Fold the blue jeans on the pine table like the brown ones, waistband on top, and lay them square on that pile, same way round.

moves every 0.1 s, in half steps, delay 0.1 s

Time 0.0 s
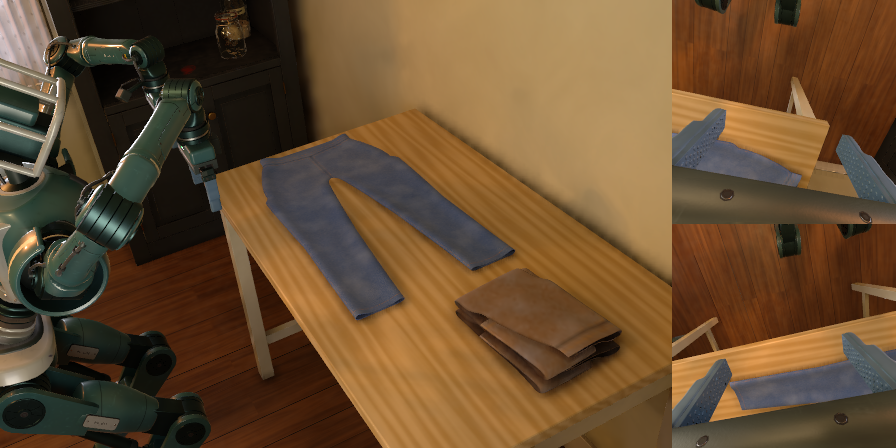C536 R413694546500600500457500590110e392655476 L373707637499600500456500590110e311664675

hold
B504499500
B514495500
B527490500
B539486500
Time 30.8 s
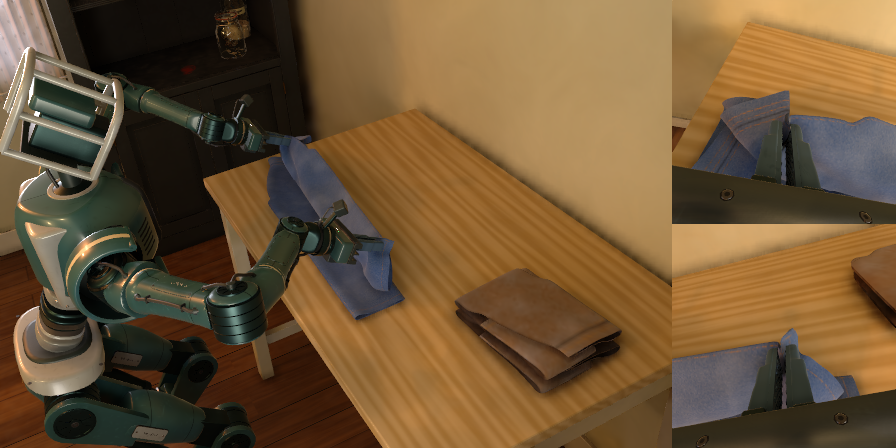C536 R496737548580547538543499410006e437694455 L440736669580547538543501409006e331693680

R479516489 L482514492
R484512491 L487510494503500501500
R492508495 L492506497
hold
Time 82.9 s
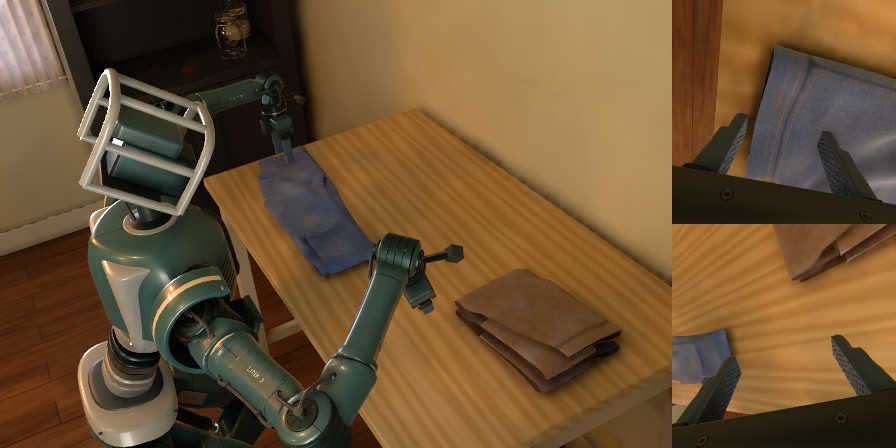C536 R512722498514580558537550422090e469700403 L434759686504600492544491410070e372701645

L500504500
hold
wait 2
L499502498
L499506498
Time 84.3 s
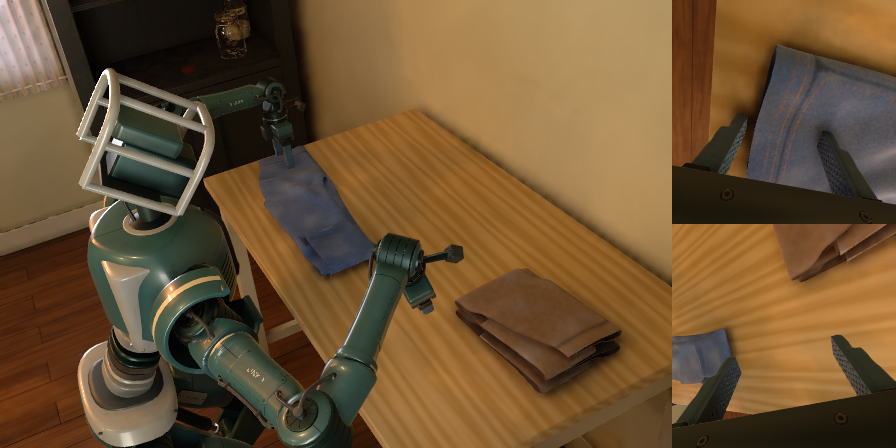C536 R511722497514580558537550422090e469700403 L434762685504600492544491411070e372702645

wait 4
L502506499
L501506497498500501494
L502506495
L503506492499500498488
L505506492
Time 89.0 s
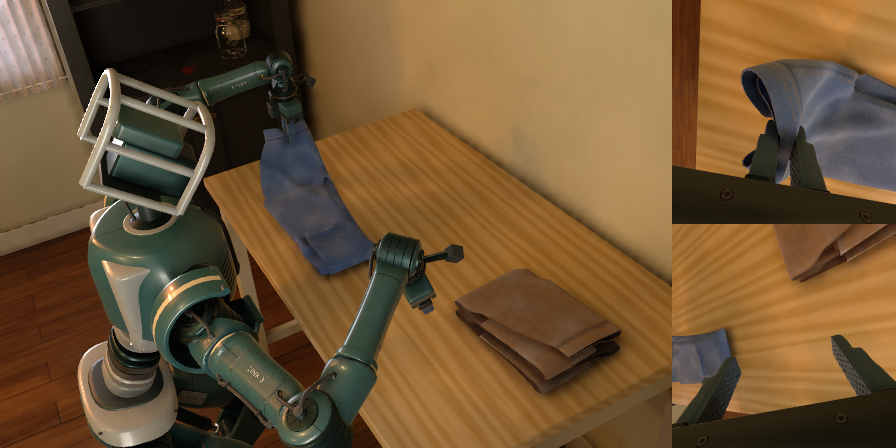C536 R512722498514580558537550422090e469700403 L443732666496600508544509411012e375692644

L518454463508500505500e523470493
L520456462508502505500
L519460460510502505500
L520462458510500505500
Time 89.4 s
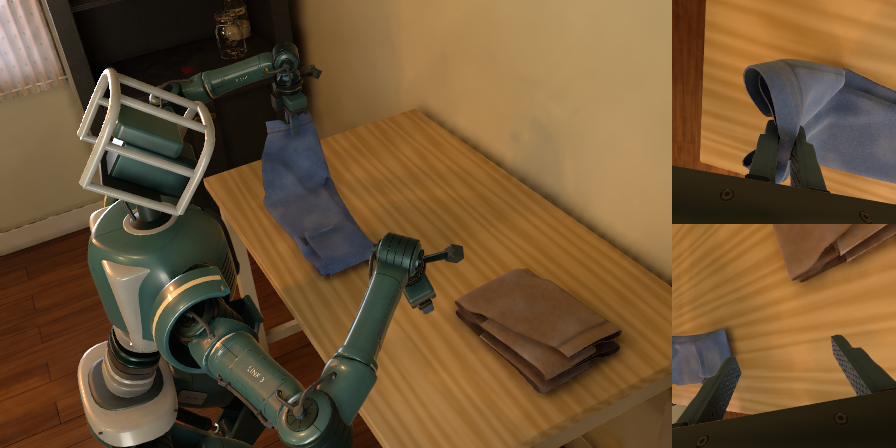C536 R512722498514580558537550422090e469700403 L447722658493599516543517412012e379686643

L523466455511500506500
L522468453511500506500e531456481
L524472452511500506500e528444474
L524474450513500506500e530442471
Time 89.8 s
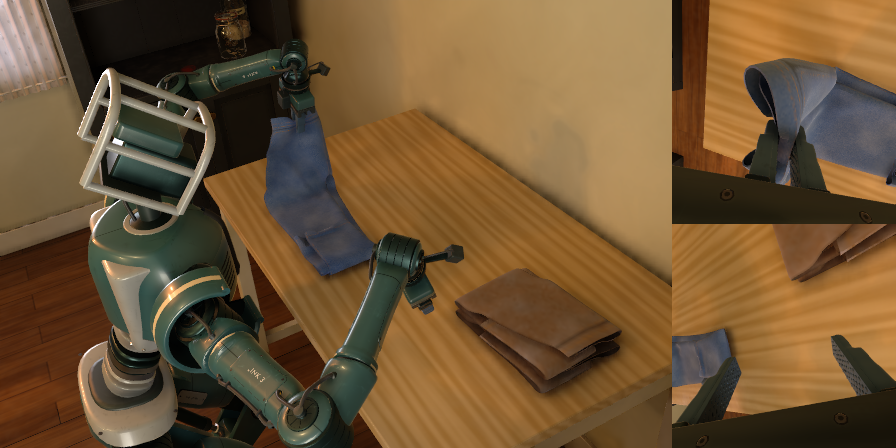C536 R512722498514580558537550421090e469700403 L452716649489597523543525413012e384681640

L525478449513500506500e533448470
L525482449511500506500e538460470
L527488447511500506500e540468470
L527490447513500506500e539462463
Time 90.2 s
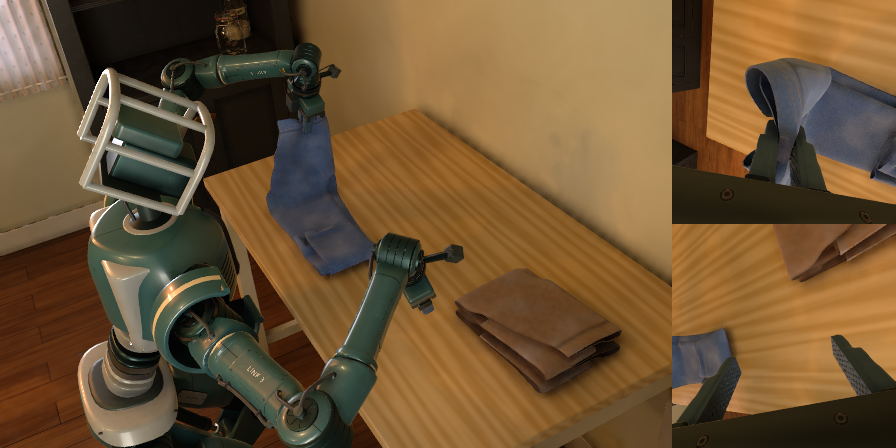C536 R511722498514580558537550422090e469700403 L457712638484594532541535416012e392670634

L527494447513500506500e541466463
L527498447510498505500e545476466
L527504447510498505500
L527508447513500506500
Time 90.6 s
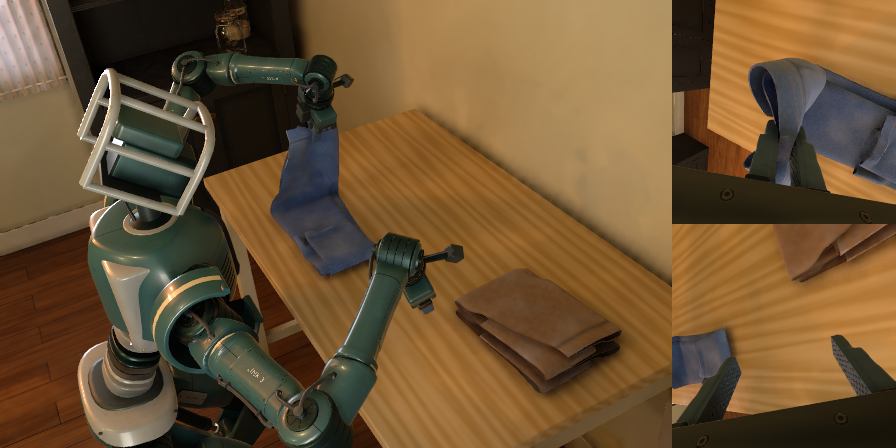C536 R512722498514580558537550422090e469700403 L464711625480589541540546421012e403662624

L527512447513500506500
L527516449511498506500
L525520449510498505500e549492455
L525522449512500504500e545484444
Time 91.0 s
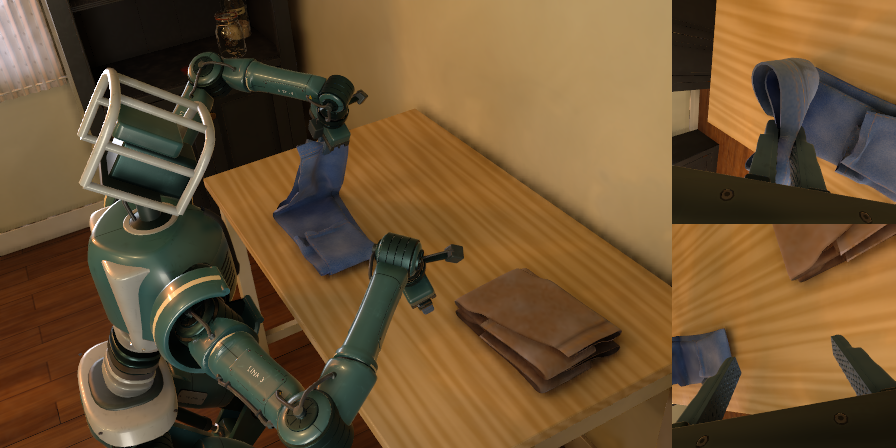C536 R511722498514580558537550421090e469700403 L469714614476584548539554425012e412662618

L525522449512500504500e545490444
L524526452510500505500e548504453
L523532455510500505500e548512458
L524534456510500505500
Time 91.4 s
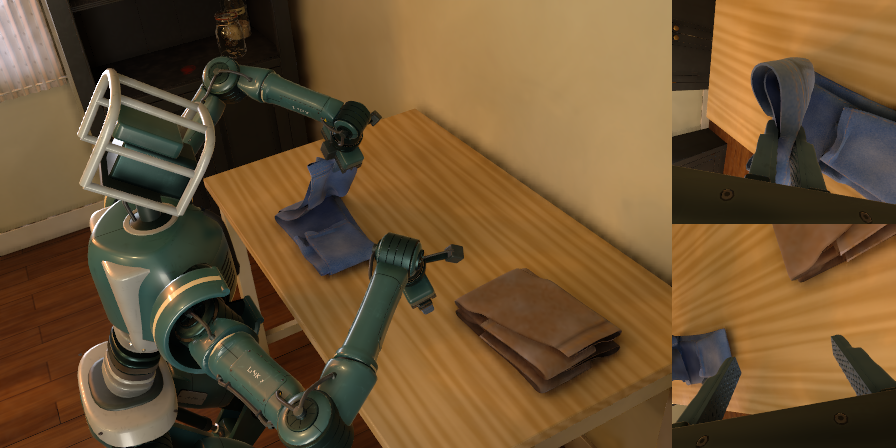C536 R512722498514580558537550422090e469700403 L475720602473578556537562431012e424661604

L524534456510500505500
L522536457510500505500
L521538460510500505500
L520538462510500505500
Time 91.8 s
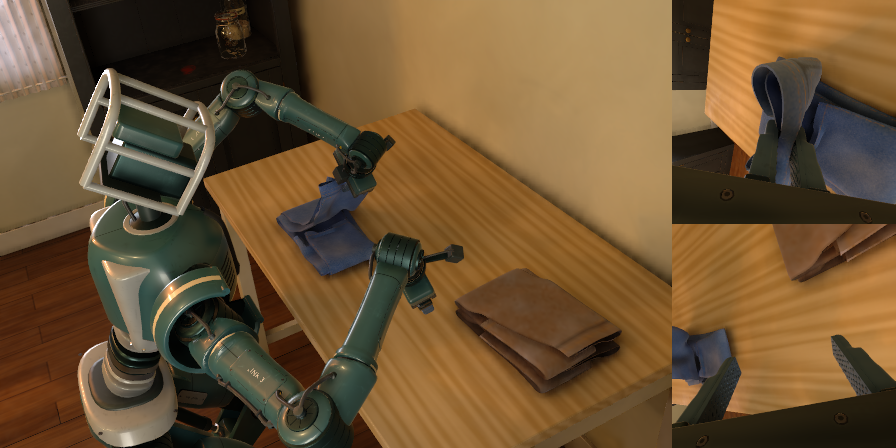C536 R511722498514580558537550422090e469700403 L480728593470573562534569436012e434666594

L517538466508500505500
L514536469508502505500
L513532473508502503500
L513528478507500502500
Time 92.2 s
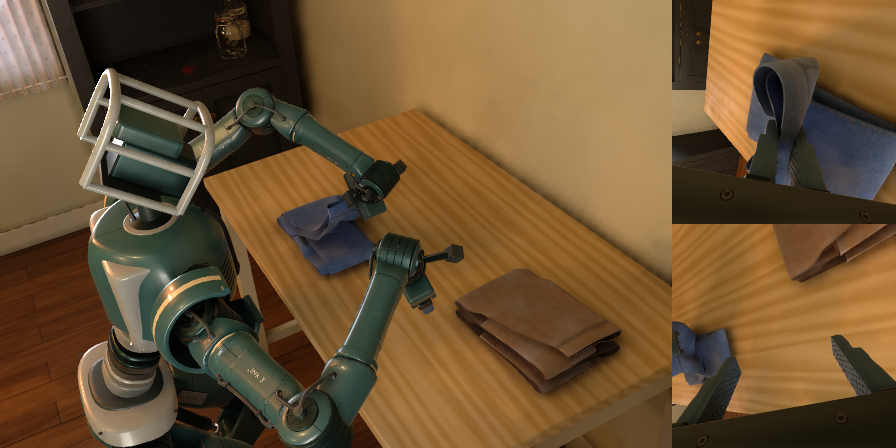C536 R512722498514580558537550422090e469700403 L483735587468568566532574440012e440671588

L510524481505500502500
L507518484505500502500
L505510490
hold
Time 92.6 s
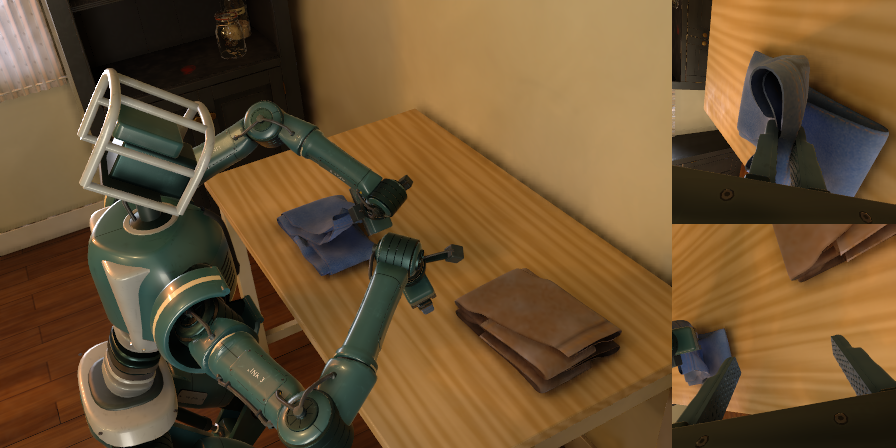C536 R512722498514580558537550422090e469700403 L484740583467564569531577443012e444677582

L500500500
hold
hold
L501504497501500502500
L504508494
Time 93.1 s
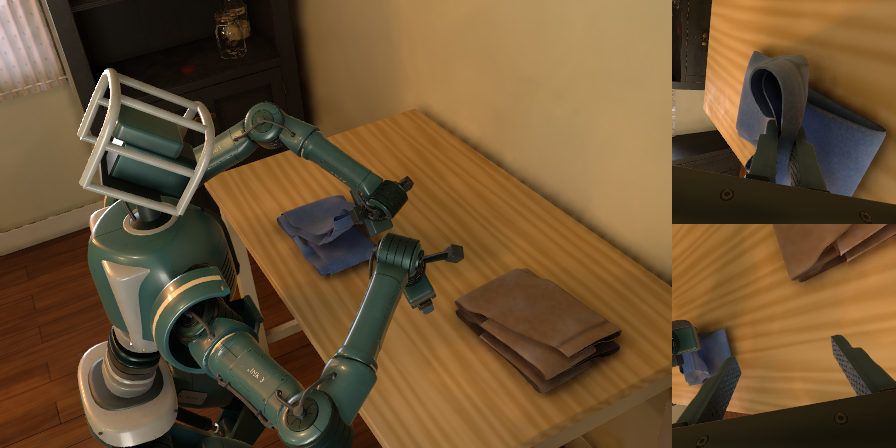C536 R511722498514580558537550422090e469700403 L485741583467564569531577444012e444677581

L506512489503500501500
L506514487503502501500
L506516487503502501500
L508516486503500501500
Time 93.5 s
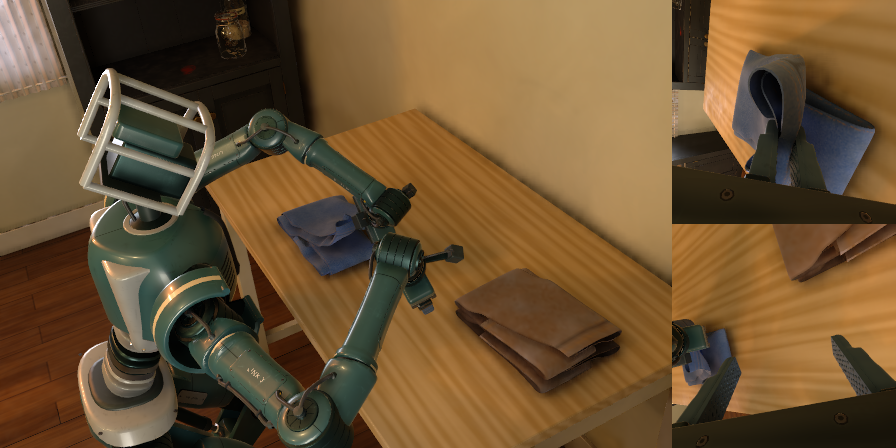C536 R512722498514580558537550422090e469700403 L486743581467563570529578444012e445680579

L508516486503500501500
L506516489503500501500
L505514490503500501500
L505510492503500501500
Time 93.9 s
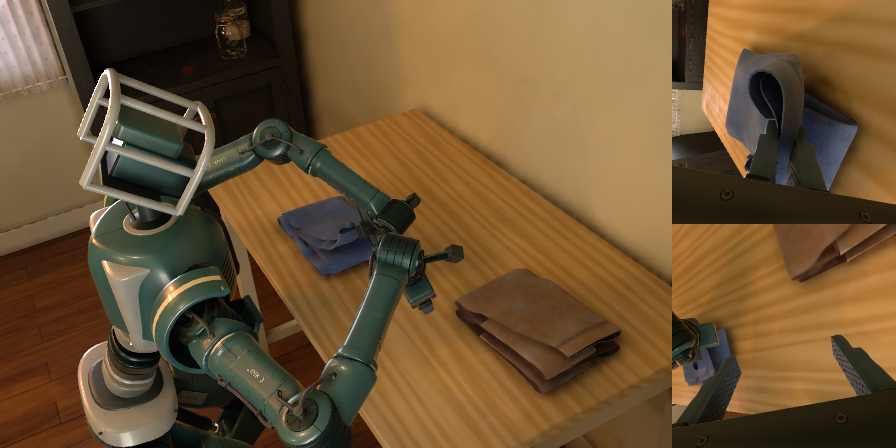C536 R512722498514580558537550422090e469700403 L487747578466561572529579446012e448684575

hold
hold
hold
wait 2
L499500498500500500510
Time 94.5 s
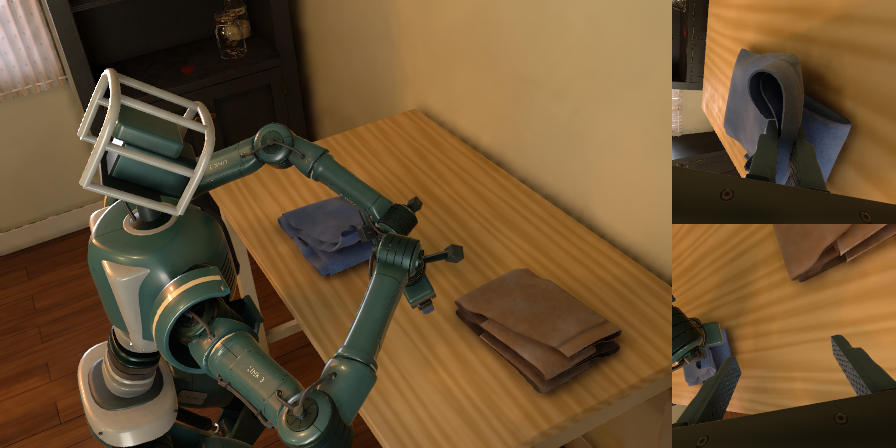C536 R512722498514580558537550422090e469700403 L488748577466560572528580447012e448685574

L499500498500500500505
L500500496502500499511
L502500495
L503502497500500500511
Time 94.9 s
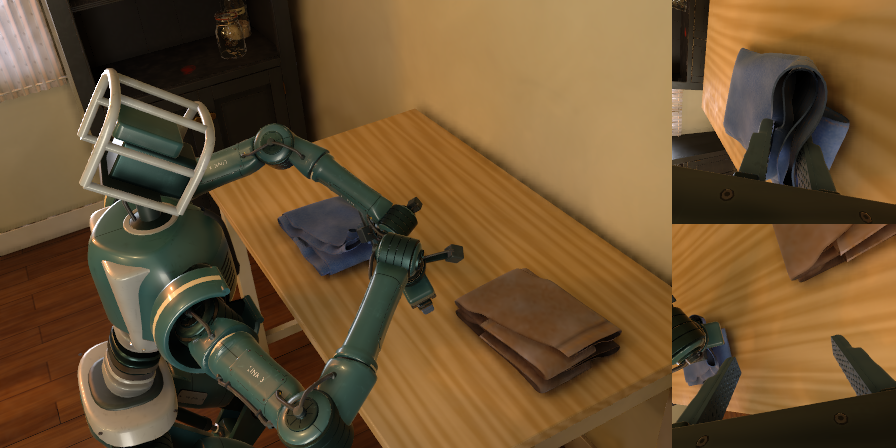C536 R512722498514580558537550422090e469700403 L488748577466560572529580447026e448685574

L501502497
L500502496500500500506
hold
L503500497
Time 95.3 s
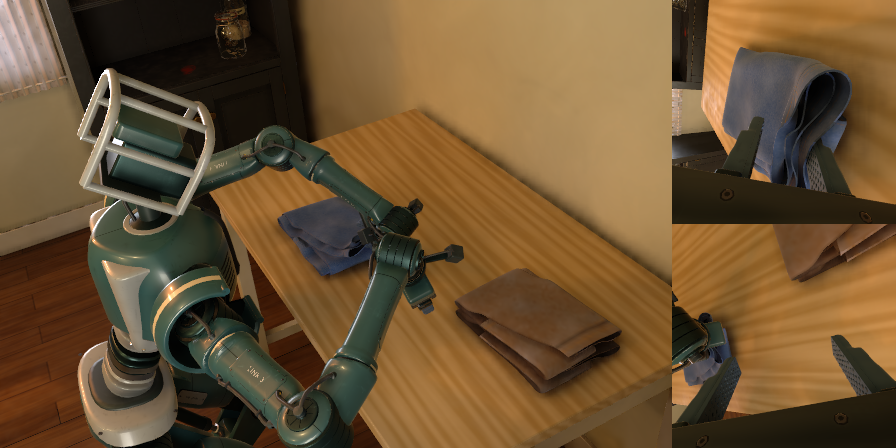C536 R512722498514580558537550422090e469700403 L488748576466560572529580447040e448686573

L505498492497500497500
L506496487492500497500
L508494482490500495500
L510494477487500494500
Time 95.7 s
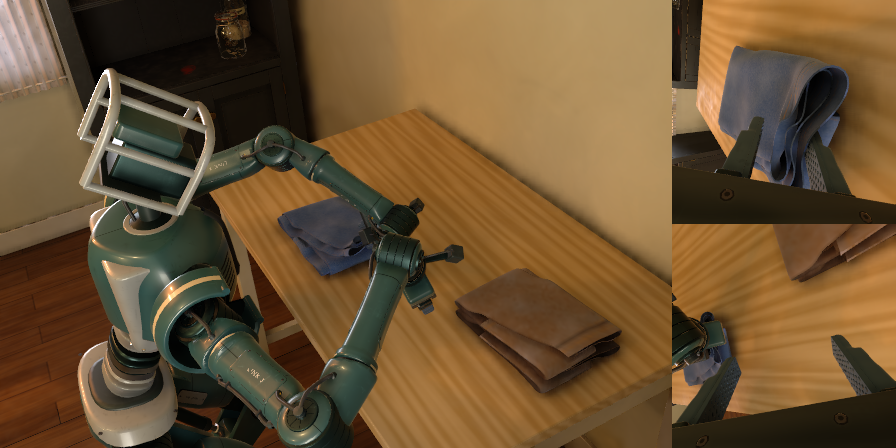C536 R511722498514580558537550422090e469700403 L489748573467564569531577444040e448686572

L513492473486500492500
L513492473486500492500
L511490474484500493500
L512488476484500491500
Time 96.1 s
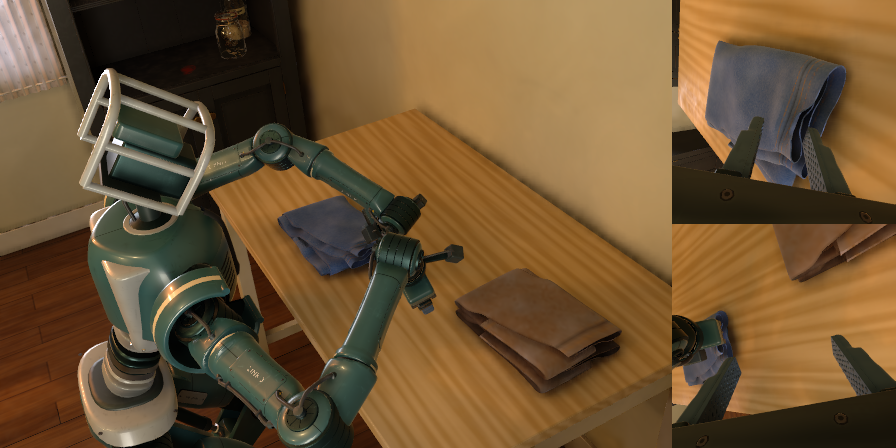C536 R512722498514580558537550422090e469700403 L492746567471573562534568436040e448684572

L513484478480502488500
L510482477480502488500
L509482479480502488500
L509484479483502489500
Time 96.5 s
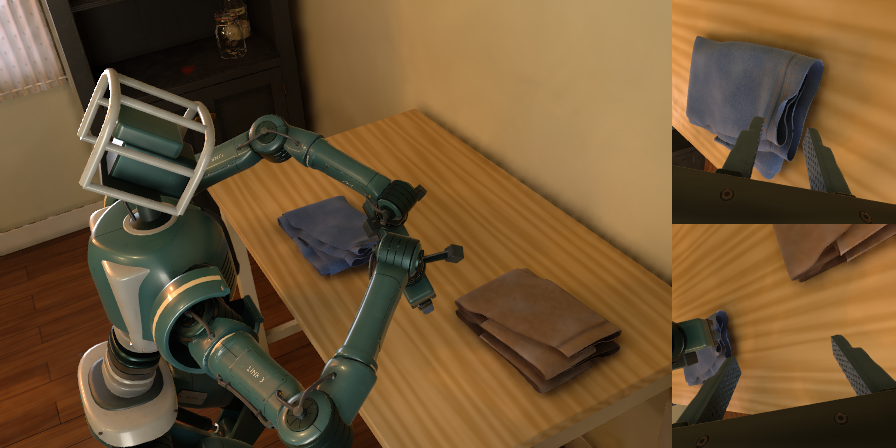C536 R512722498514580558537550422090e469700403 L494742563478583551539555426040e446680575

L509484484486500491500
L506488487489500494500
L502494495494500496500
hold
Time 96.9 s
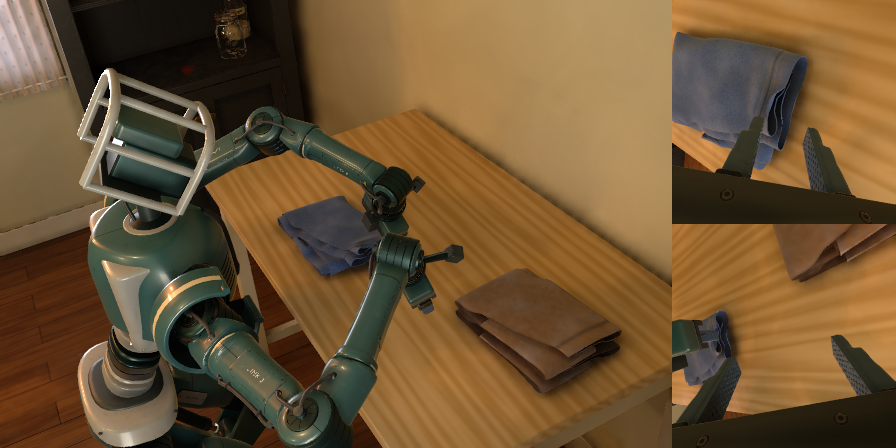C536 R511722498514580558537550422090e469700403 L496740560483588544541547422040e445678578

hold
L500500500
R499500503 L499500503
R495502515499498503500 L494496511496502500500
R491504527497496503500 L487490522492502497504
R487506539493496503500 L479488534490500495500
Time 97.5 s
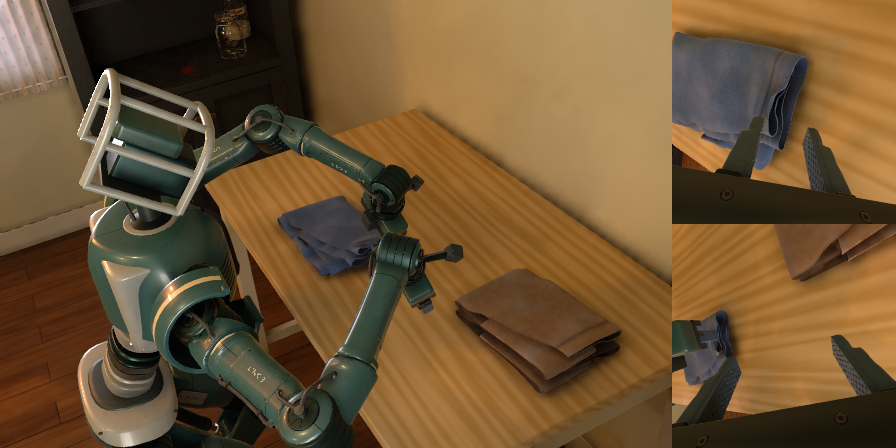C536 R511722500513581557537550422090e471699405 L495739561484589542541545421040e443676582

R482506548490496502500 L475486540488498496508e467470560
R481506557490494502500 L471482548485498495500
R480508564489494504500 L467480554484500493504
R477510569489494504500 L466482556482500492500
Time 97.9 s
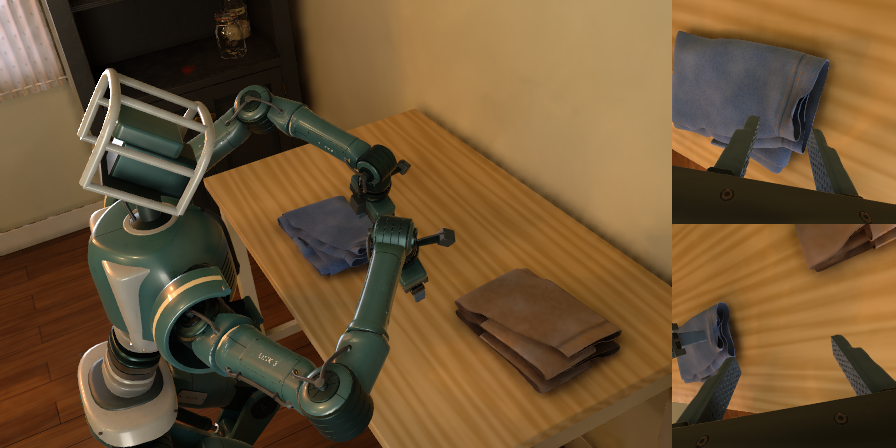C536 R507724511509585552540545420090e480693415 L489735571488593533544535417052e435670598

R476510570489494504500 L464484557482498492503
R476512570488494502500e537464574 L464488557483498494500
R476512570486494503500 L465492559483498494504
R475514568487494505500 L465496559482498492500
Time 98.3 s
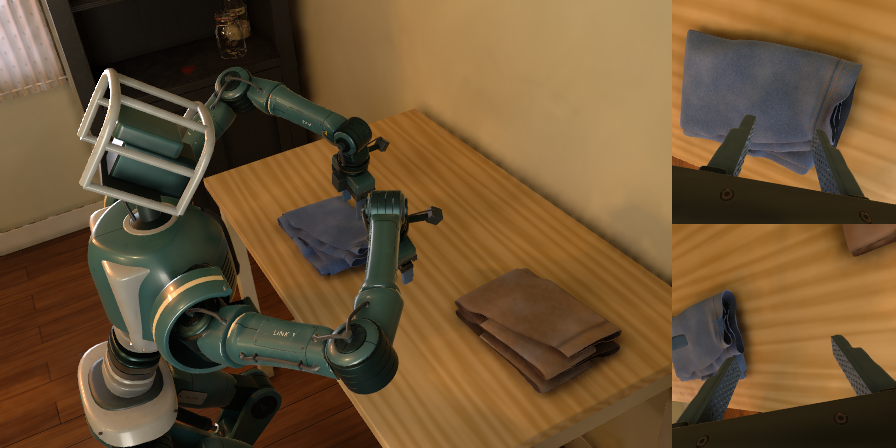C536 R503726524505589545542539418090e487688426 L482733582492597522546523414055e425668611

R477516567489494504500 L464500557482500492504
R477518567489496504500 L464504557483500494500
R475520568487496505500 L464508557483500494504
R474522566487496505500 L462514558483500494500
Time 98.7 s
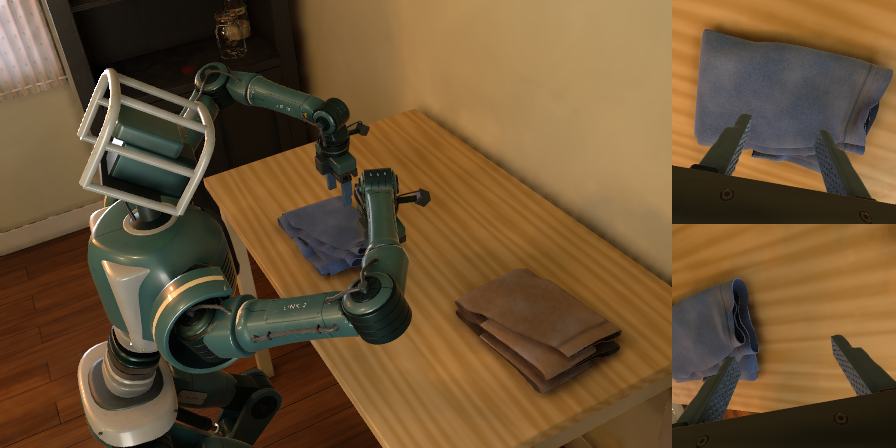C536 R497730541499594535544532416090e495682450 L474733596499600507547507412067e407673629

R474524566487496505500 L462516558484500493503
R475524563488496502500 L466518556485500495500
R476522561488496502500e496494583 L467520554485500495503
R481522555491496504500e493496576 L469520548487500494500e441526525
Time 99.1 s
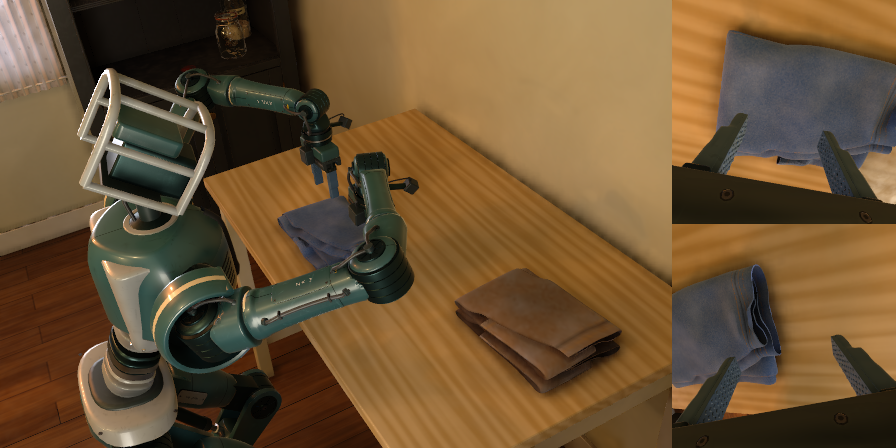C536 R492735556495597525546524414090e496682469 L466737608503600494547493412073e392681639

R482518548491498504500e493502565 L474518542487500494500
R485516538493498503500 L479514534490500495500
R487512533494498502500 L482512526493500498500
R494508517 L489506515
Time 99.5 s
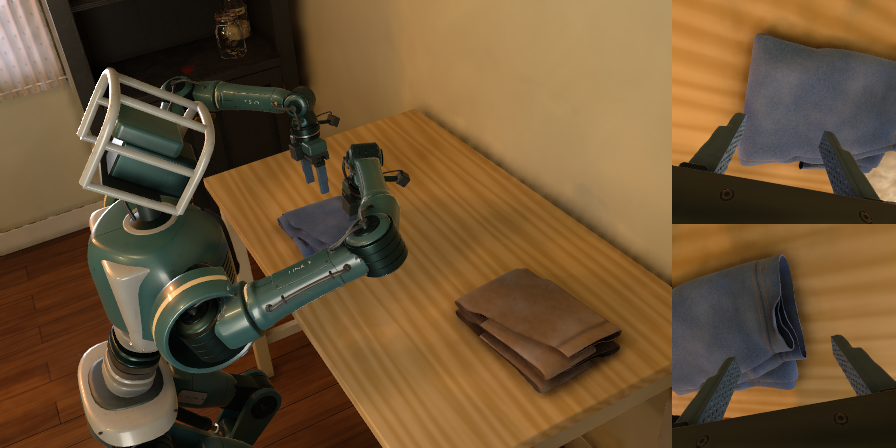C536 R488739566492598518547520414090e494682482 L460740617507599485547484413073e383686642

R498502505 L496502506500500500503
L500500500500500500500
hold
hold
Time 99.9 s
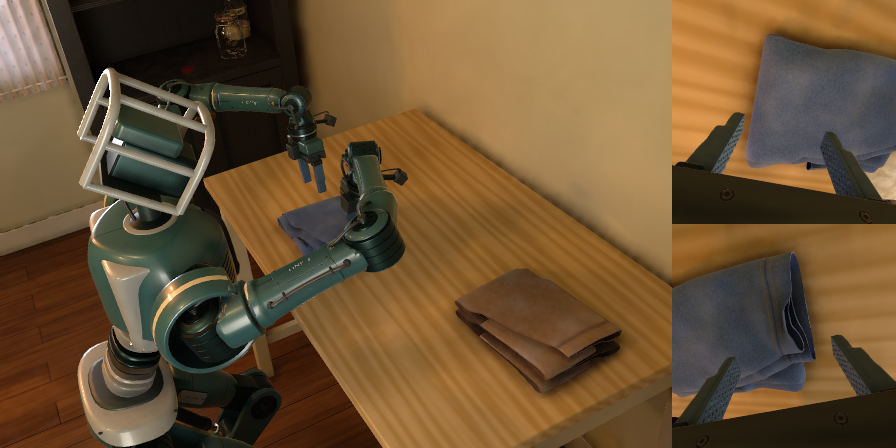C536 R487740567492598517547519414090e494683482 L459741618507599484546483413076e382686642

hold
R500508500500500500496 L502508499500500500494
R501516502 L500516500
R499524503 L500526500
R499530503 L500530500
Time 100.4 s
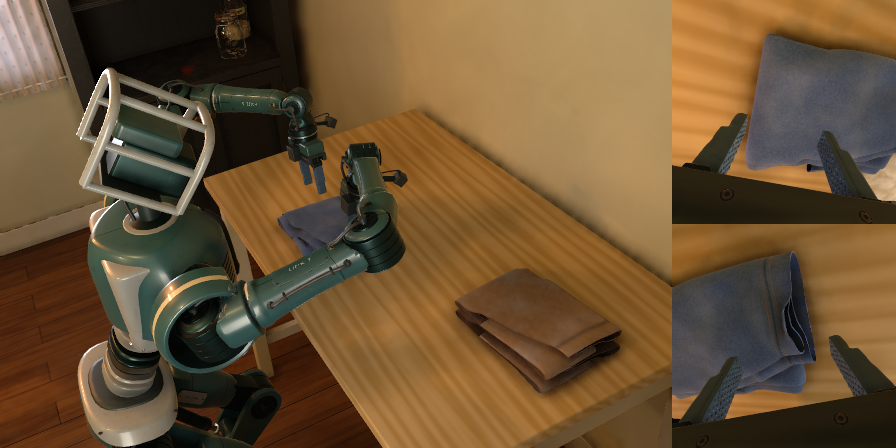C536 R487742567492598517547519414086e494684483 L459743618507599484546483413070e383687643

R499532503 L500532500
R499532503 L500534500503498501500
R498530505 L500534500
R498532505 L500534500
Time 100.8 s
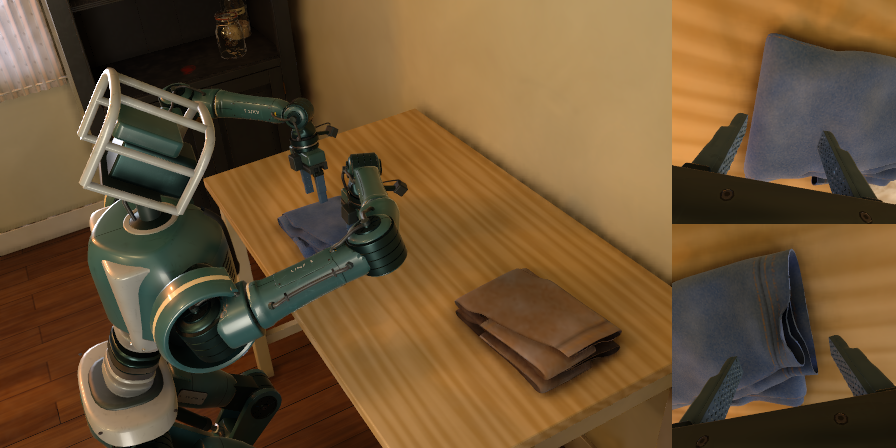C536 R487748568492598517547519414086e495686484 L459750618507599485547484413070e383689643

R499532503 L501532502
R499530503 L500532500
R499524503 L500526500502500499500
R499518503 L500520500
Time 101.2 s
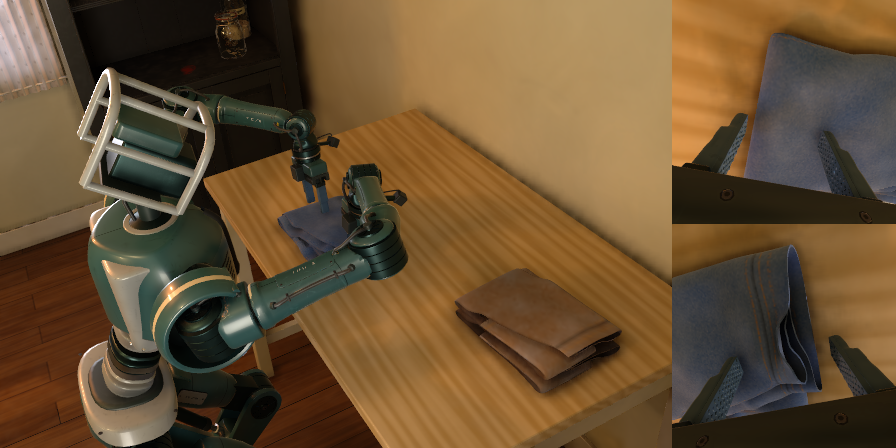C536 R487756569492598517547519414086e496690485 L459758618507599486547484413070e384692643

R498510501 L500510500
R500504500
hold
hold
hold
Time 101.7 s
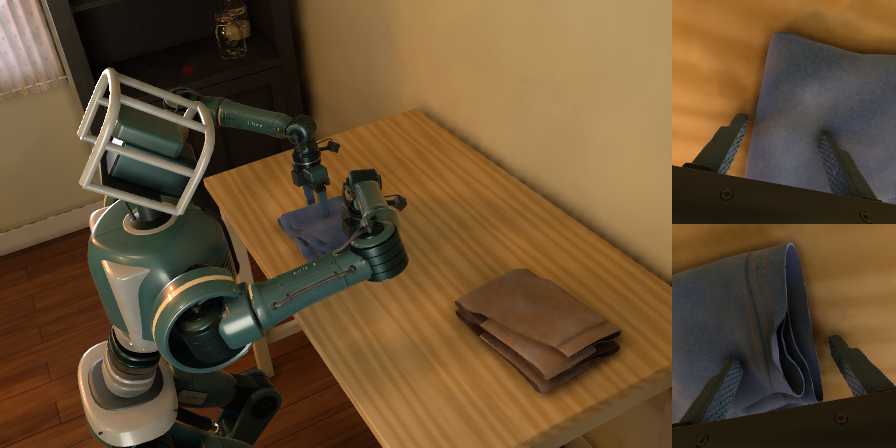C536 R487757569492598517547519414086e496691485 L459759618507599486547485413070e384692643

R500502500 L500502500
R500504500 L500506500
R500506500 L500508500
R499506503 L499506498
R499506503 L499506498
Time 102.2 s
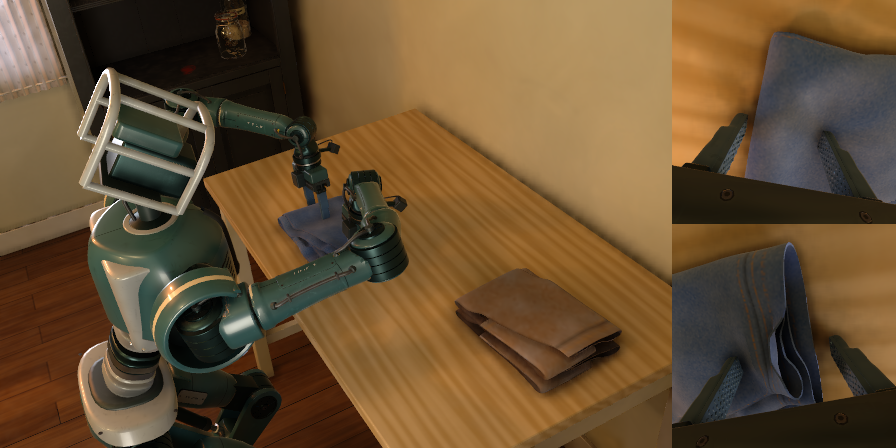C536 R487758569492598517547519414086e496691485 L459760618507599486547485413070e384692644

L500506500
R500504500 L500506500
R500504500
R500504500
R500506500 L500506500
hold
